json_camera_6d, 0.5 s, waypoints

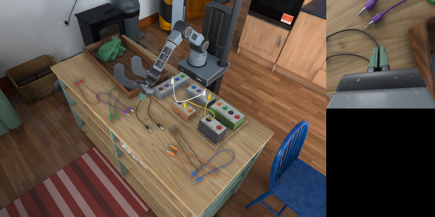R -145 -72 1560, -46 78 41, -53 -62 58, 3. Base. Camera 1171, 1 -67 -74
{"arm": {"position": [-0.145, -0.072, 1.560], "rotation": [-0.707, -0.047, -0.706, -0.534, -0.620, 0.575], "gripper": 0.003}, "base": [0.000, 0.000, 0.000]}

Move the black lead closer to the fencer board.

{"arm": {"position": [-0.154, -0.069, 1.595], "rotation": [-0.737, -0.021, -0.676, -0.508, -0.642, 0.574], "gripper": 0.030}, "base": [0.000, 0.000, 0.000]}
